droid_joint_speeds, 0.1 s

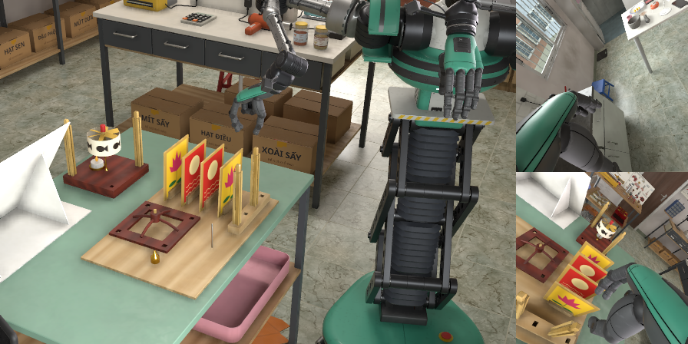R joints 64 113 -75 130 62 -99 130, 233 -534 259, 1 -1 -100, -34 -94 1, 34, tips 15 22 124, 24 71 126, 7 71 125, -10 40 66, -21 39 60. L joints 117 8 -88 81 -101 89 -106, 488 -92 483, 0 0 -100, -100 0 0, 96, tips 15 12 123, 21 -106 124, 4 -106 125, -13 -107 122, -28 -104 102. Torso joints 363. Base. Camera 1836 -378 1056, -86 -7 -50, -10 99 3

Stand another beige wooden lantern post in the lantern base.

[-0.12, -0.17, -0.13, -0.02, -0.10, 0.09, 0.27, 0.65, 0.000, 0.000, 0.000, 0.000, 0.000, 0.000, 0.000, 0.000, 0.000, 0.000, 0.000, 0.000, 0.000, 0.000, 0.000, 0.01, 0.00, 0.00, 0.01, 0.00, 0.01, 0.02, 0.00, 0.000, 0.000, 0.000, 0.000, 0.000, 0.000, 0.000, 0.000, 0.000, 0.000, 0.000, 0.000, 0.000, 0.000, 0.000, 0.000, 0.000, 0.000, 0.00]
